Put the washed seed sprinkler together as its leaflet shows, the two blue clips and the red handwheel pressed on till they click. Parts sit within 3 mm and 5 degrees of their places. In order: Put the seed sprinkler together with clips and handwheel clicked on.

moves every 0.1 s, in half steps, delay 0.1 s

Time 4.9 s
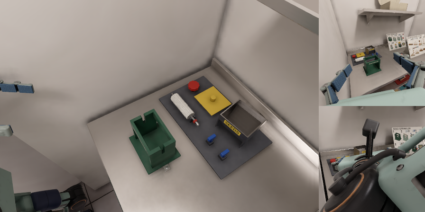C556 R417594316596524510516477404138e371526241

hold
B502498500
B506492500
B512484500
B517478500
B522473501
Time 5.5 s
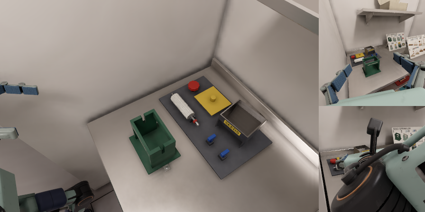C556 R422594314596524510516477404138e375526240

B524469501
B525467501
B524469500
B522472500
B518478500
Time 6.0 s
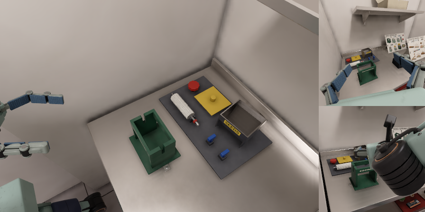C556 R443594305596525510516477404138e397526230

B513484501
B507491501
hold
hold
hold
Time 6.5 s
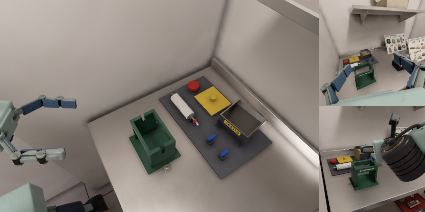C556 R449594303596525511516477404138e403526228

hold
hold
R511508507501506511460
R521518515503512521460
R528522521503514528460
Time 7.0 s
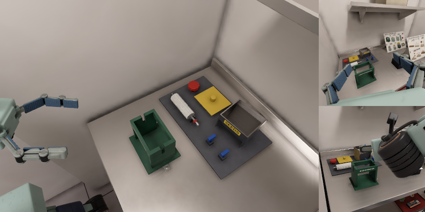C556 R451596304595532506514479403127e403525229

R529526524505516530460
R533528525507518531460
R536530528509518531463
R536530530511518530500
R538530530511520530500e514498543
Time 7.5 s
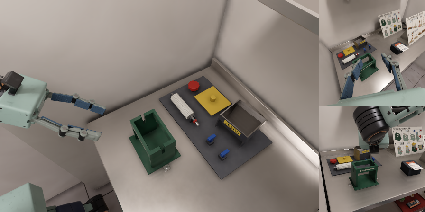C556 R459603311583556495503486401063e403525235

R539532532510520527500e516500551
R543534535510522527500
R547534536510522525500
R550536539511524523500
R551538542511526521500
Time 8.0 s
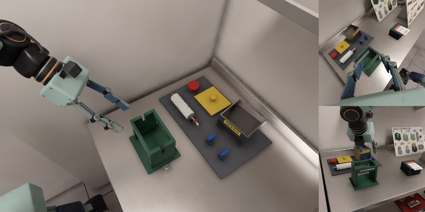C556 R471612321563576485483494402062e405525251

R554540546509526521500
R558542549507528520500
R563546553508530518500
R565548553508528518500
R566546551510530519500
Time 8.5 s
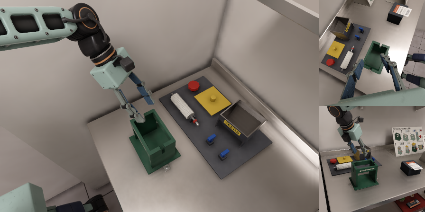C556 R489625336538589475455494411062e415536285

R562544550510530517500e561562579
R559544552513530516500
R555544551515528516500
R556544549517528515500
R554542546519528513500
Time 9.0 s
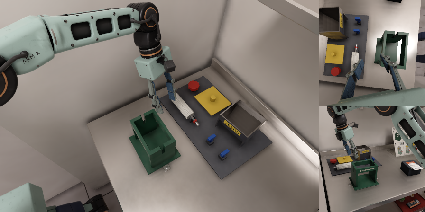C556 R504636349518596477435494424062e431551301

R550538547521528514500
R547536545522526512500
R545540544524526510500
R540552539523524508500
R532560531517518506500
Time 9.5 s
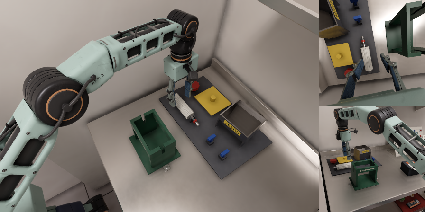C556 R517647361502600493418498443062e451572305

R518558519512510503500
R506546508506504500500
R500524502
hold
hold
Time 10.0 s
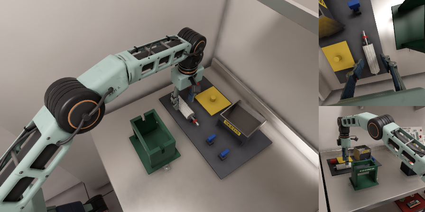C556 R521659365500600500414500448062e457579305

hold
hold
R500512506500498500500
R499524512
R500532510500498500500
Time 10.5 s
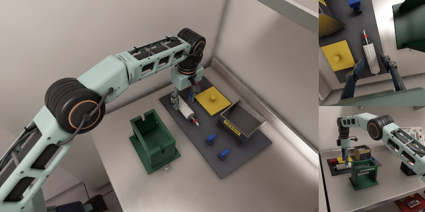C556 R521662366500600500415500448062e457581306

R499528504
R500516500
hold
hold
R500500500500500500464
hold
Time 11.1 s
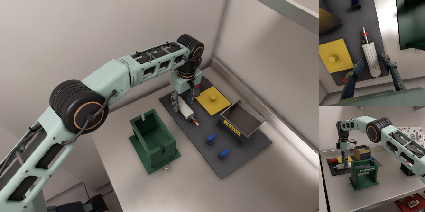C556 R521666367500600500415500447062e457583307

hold
hold
hold
hold
hold
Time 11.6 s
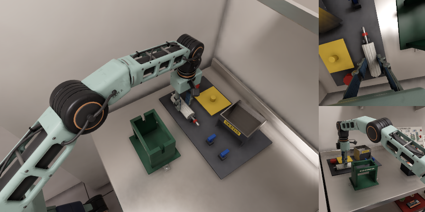C556 R521666367500600500415500447038e458583307

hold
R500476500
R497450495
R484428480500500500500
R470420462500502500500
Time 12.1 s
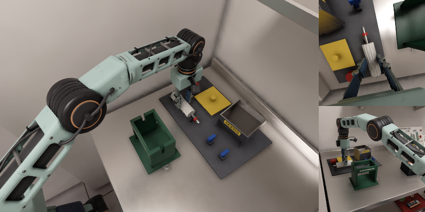C556 R520659366500600500415500447038e457581306

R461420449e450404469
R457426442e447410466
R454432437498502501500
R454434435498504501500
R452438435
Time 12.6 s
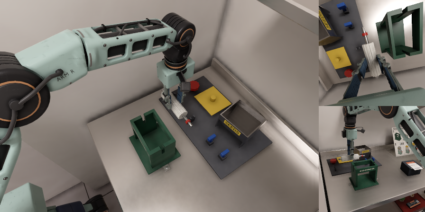C556 R509639351501600501414501449038e444555296

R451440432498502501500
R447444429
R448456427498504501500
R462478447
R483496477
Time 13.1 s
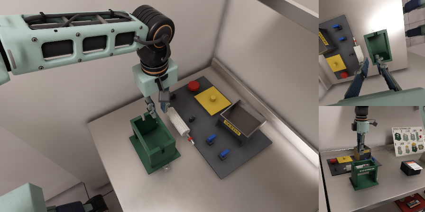C556 R495625332501600501413501451026e429537279

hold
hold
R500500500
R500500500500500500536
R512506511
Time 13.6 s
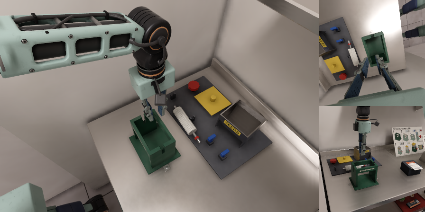C556 R494625331500600500413500451028e428535277

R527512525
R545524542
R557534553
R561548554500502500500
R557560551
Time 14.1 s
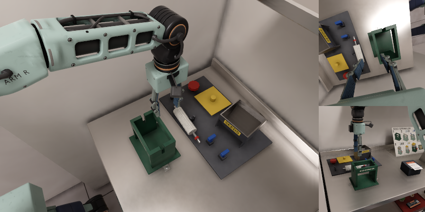C556 R506632342499600499413499451062e439547289

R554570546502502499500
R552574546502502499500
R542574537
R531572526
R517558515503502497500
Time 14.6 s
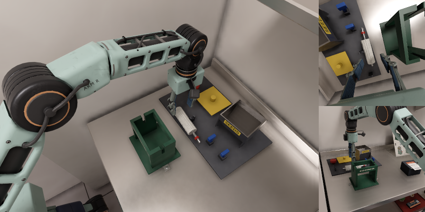C556 R518650352499600499412499452062e451562298

R507544506
R500526502
R500510500
R500502500500500500500
hold
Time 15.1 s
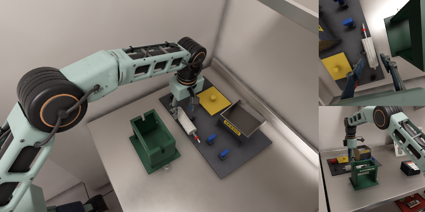C556 R519659354500600500412500453062e453567300

hold
hold
R502512499
R504526499
R502532499e500512510
R502528500
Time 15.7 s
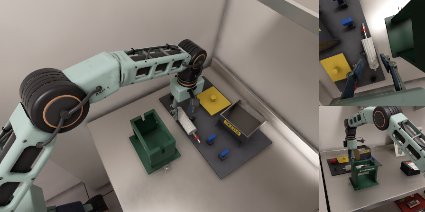C556 R520662354500600500412500453062e454568301

R500522500
R500520500
R500512500
hold
hold
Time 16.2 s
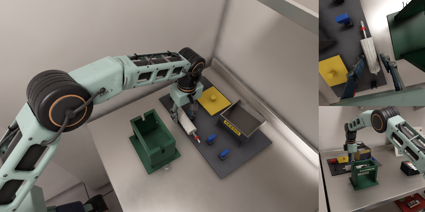C556 R520668354500600500412500453062e454571302

R500500500500500500464
hold
hold
hold
hold
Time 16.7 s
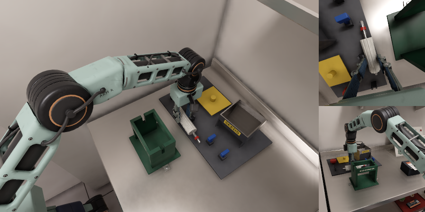C556 R520668354500600500412500453039e454571302

hold
hold
hold
R500472500
R498444500
R493414496
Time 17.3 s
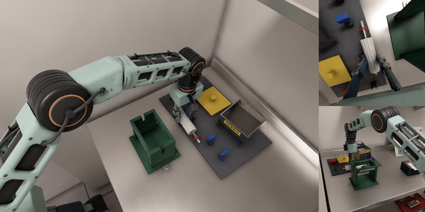C556 R520666354500600500412500453038e454570302

R482402489
R465402477
R448412462
R438422452500498500500
R434428449
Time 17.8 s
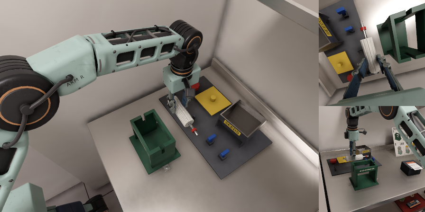C556 R512642349500600501412501453038e445554294

R431434446
R428440443e435442445
R428462441498498501500
R436488449
R461516468
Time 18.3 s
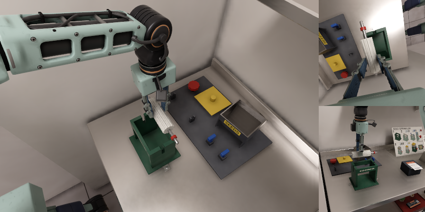C556 R492625332501600501412501452038e425534275

R483534487
R497528497
R500510500
hold
hold
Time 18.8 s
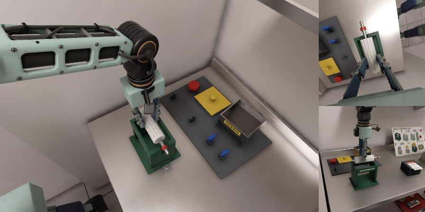C556 R488631329500600500412500452038e425533275

hold
R500502500
R500506498
R502508499498498500500
R502508499
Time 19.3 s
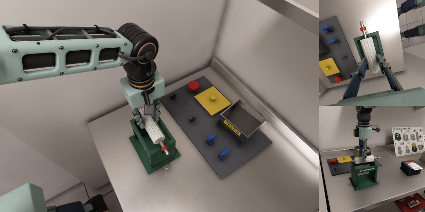C556 R488632329500600500413500451038e425534275

R502510499
R500510498
R500510500500498500500
R500510500
R500508500
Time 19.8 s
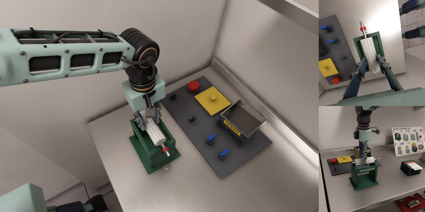C556 R489635329500600499413500450038e426534276

R500508500
R500508500
R500510498
R500510498
R500510500
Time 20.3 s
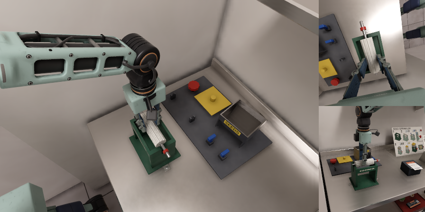C556 R489638328500600499413500450038e426535277

R500510500
R500510500
R498508500
R498508500
R500508500
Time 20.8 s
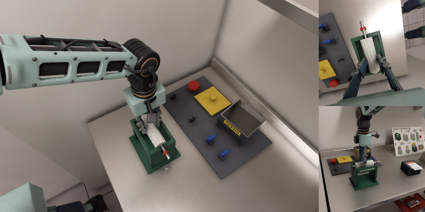C556 R489641328500600499413500450038e427535278

R500510500
R500510500
R500508500
R500508500
R500510500
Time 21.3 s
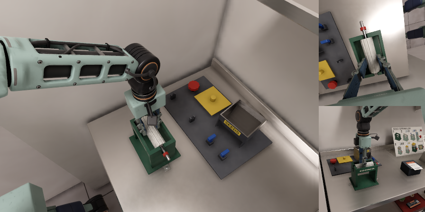C556 R489644329500600499413500450038e428536278

R500510498
R500510498
R500510500
R500510500
R500506500
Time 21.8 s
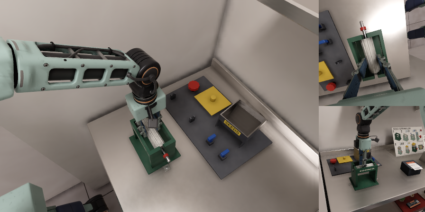C556 R489647328500600499413500450038e429537279

R500502500
hold
hold
R500502500500500500510
R500502500500500500504
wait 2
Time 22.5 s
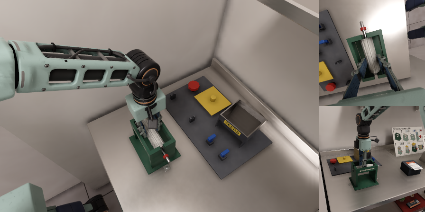C556 R489648328500600500413500450040e429537279

R500490500
R500466500
R502434500
R504412501499498498500
R516438504495490497500
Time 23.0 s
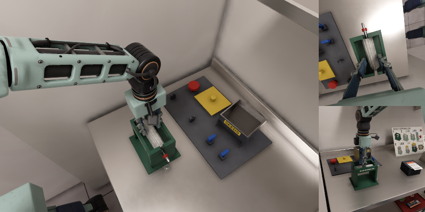C556 R489641328500600500413500450042e427535277

R535476509491478496500
R547498510487470493500e516520535
R549504508486468490500
R543504509488468489496
R544504505491468487500
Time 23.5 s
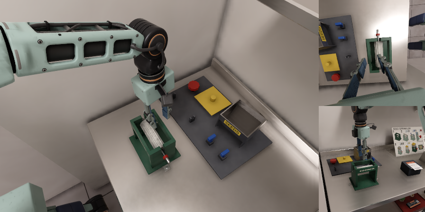C556 R499633331508599491428500431042e430539283

R543504502492468484500
R541506502490470483500
R536506503492470482500
R536506503495470480500
R533504498495470480500
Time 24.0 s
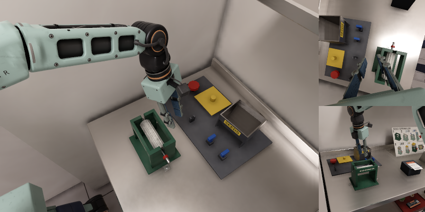C556 R511634331527596488451502413038e430539284

R534504496495470480500
R534506496495472478500
R532506496497472479500
R530506495499470479500
R528506495501470480500
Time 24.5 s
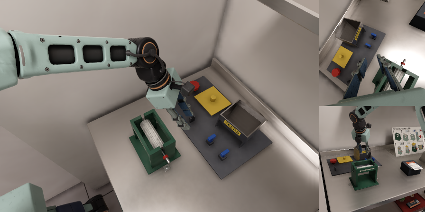C556 R519636331545589493475505403038e428538282

R528508495501472480500
R529508493501470480500
R529510493502470482500
R529510493502468484500
R527512490501468486500
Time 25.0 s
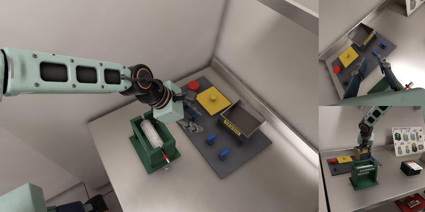C556 R528638329562578511508508401038e426535279

R526514488501466488500
R524516485498464493500
R522518485495466497500
R524528485492468498500
R525544492492472498500
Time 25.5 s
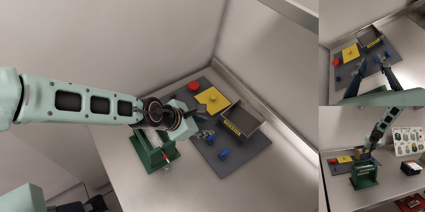C556 R535642326562573528537504407038e432535273

R526550496494480500500
R518546502498488501500
R512530503
R503516503
hold
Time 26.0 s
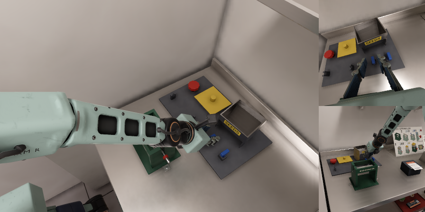C556 R540653325557575534552500414038e445540271

hold
hold
hold
R505514503
R511526505500498500500
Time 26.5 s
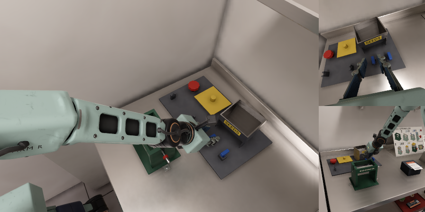C556 R541655325557574535551500414038e445541272

R513532507
R511528505
R507524506
R507518504
R506510501
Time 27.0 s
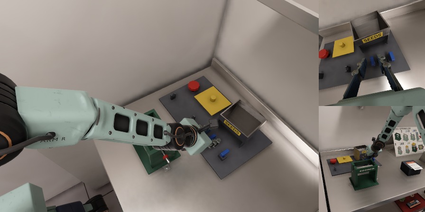C556 R543662327557574535552500415038e449545277

R502504500
hold
hold
hold
R500500500500500500462
hold
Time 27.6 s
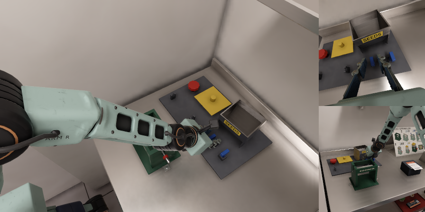C556 R544663327557574535552500415038e449546279

hold
hold
hold
hold
hold
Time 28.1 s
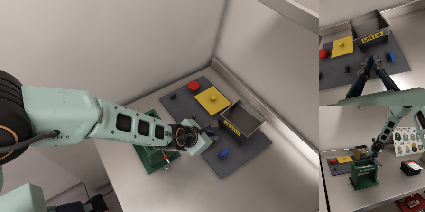C556 R544663327557574535552500415011e449546279

hold
R500476500
R496452501
R478436505
R455434514
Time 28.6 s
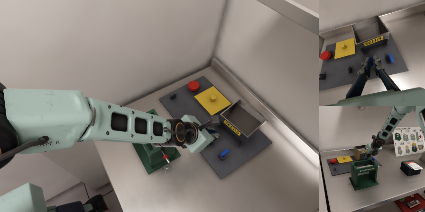C556 R542654327557574535552500415011e447541272

R434436517
R421444520500502500500
R415446520
R415448518500502498500
R416448516e415472485
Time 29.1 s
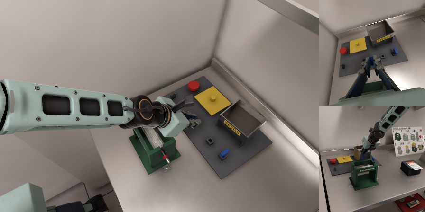C556 R521637332558573535551500414011e426531266

R415448518500502498500e425476469
R416448516500504500500
R414450516
R409456517
R409464519500502502500
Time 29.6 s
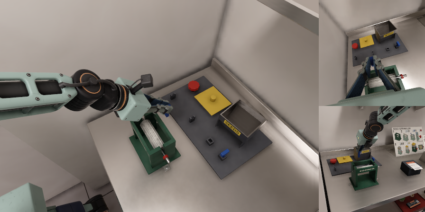C556 R497623336560573534550500413011e410525253

R417488519497502503500
R428512517497502503500
R456532510
R483538504500500502500
R496528501
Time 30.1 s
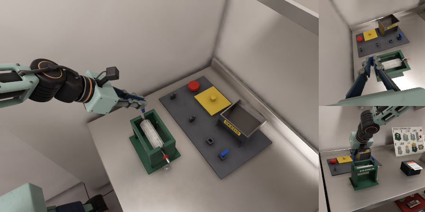C556 R481625339559574532548500412011e407525251

hold
hold
hold
hold
R500502500
R499506498
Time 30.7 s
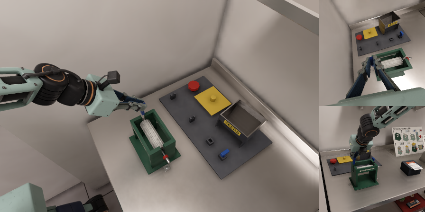C556 R481628340559574532548500413011e408525253

R499510498500500502500
R498512500
R500512500
R500512500
R500510500
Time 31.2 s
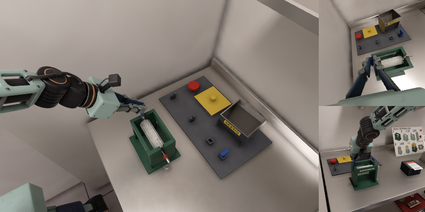C556 R481630339558575532548500412011e408525255

R500510500
R500510498
R500510498
R500510500
R500510500
